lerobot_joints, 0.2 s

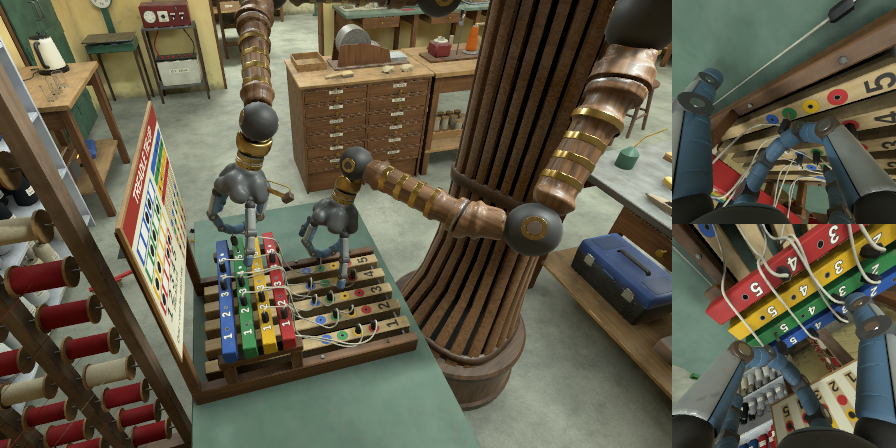R joints 40 95 -118 98 66 -55 82, 790 -247 235, 36 -8 -93, 91 -19 37, 0, tips 0 -7 166, 116 0 177, -1 7 166, -116 0 177. L joints 15 41 -87 98 21 -88 64, 600 -145 105, 37 -8 -93, -90 20 -38, 0, tips 0 7 164, 116 0 177, 1 -8 164, -116 0 177. Torso joints 501. Base. Camera 1078 470 853, -51 -58 -63, -75 66 -1
{"right_j1.pos": 40.2, "right_j2.pos": 95.2, "right_j3.pos": -118.5, "right_j4.pos": 98.0, "right_j5.pos": 66.4, "right_j6.pos": -55.2, "right_j7.pos": 81.7, "right_grip.pos": 0, "right_thumb_x.pos": 0.0, "right_thumb_y.pos": -6.9, "right_thumb_z.pos": 165.7, "right_index_x.pos": 115.6, "right_index_y.pos": 0.0, "right_index_z.pos": 176.9, "right_middle_x.pos": -0.9, "right_middle_y.pos": 6.8, "right_middle_z.pos": 165.7, "right_ring_x.pos": -115.5, "right_ring_y.pos": -0.1, "right_ring_z.pos": 176.6, "left_j1.pos": 14.9, "left_j2.pos": 40.8, "left_j3.pos": -86.5, "left_j4.pos": 97.6, "left_j5.pos": 20.9, "left_j6.pos": -88.4, "left_j7.pos": 63.9, "left_grip.pos": 0, "left_thumb_x.pos": 0.0, "left_thumb_y.pos": 6.6, "left_thumb_z.pos": 164.2, "left_index_x.pos": 115.9, "left_index_y.pos": 0.0, "left_index_z.pos": 177.1, "left_middle_x.pos": 0.9, "left_middle_y.pos": -8.1, "left_middle_z.pos": 163.6, "left_ring_x.pos": -115.8, "left_ring_y.pos": -0.5, "left_ring_z.pos": 177.2, "t1.pos": 501.2, "forward.pos": 0.0, "left.pos": 0.0, "turn_left.pos": 0.0}

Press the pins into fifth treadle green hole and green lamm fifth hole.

{"right_j1.pos": 40.2, "right_j2.pos": 94.6, "right_j3.pos": -118.7, "right_j4.pos": 97.3, "right_j5.pos": 66.0, "right_j6.pos": -54.9, "right_j7.pos": 81.3, "right_grip.pos": 0, "right_thumb_x.pos": 0.0, "right_thumb_y.pos": 9.1, "right_thumb_z.pos": 150.8, "right_index_x.pos": 115.7, "right_index_y.pos": 0.0, "right_index_z.pos": 176.8, "right_middle_x.pos": 0.1, "right_middle_y.pos": -16.1, "right_middle_z.pos": 145.7, "right_ring_x.pos": -115.6, "right_ring_y.pos": -0.1, "right_ring_z.pos": 176.6, "left_j1.pos": 14.9, "left_j2.pos": 40.8, "left_j3.pos": -86.5, "left_j4.pos": 97.7, "left_j5.pos": 20.9, "left_j6.pos": -88.4, "left_j7.pos": 63.9, "left_grip.pos": 0, "left_thumb_x.pos": 0.0, "left_thumb_y.pos": -7.6, "left_thumb_z.pos": 151.6, "left_index_x.pos": 115.8, "left_index_y.pos": 0.0, "left_index_z.pos": 177.2, "left_middle_x.pos": 0.0, "left_middle_y.pos": 12.9, "left_middle_z.pos": 145.2, "left_ring_x.pos": -115.7, "left_ring_y.pos": -0.5, "left_ring_z.pos": 177.3, "t1.pos": 501.2, "forward.pos": 0.1, "left.pos": 0.0, "turn_left.pos": 0.0}
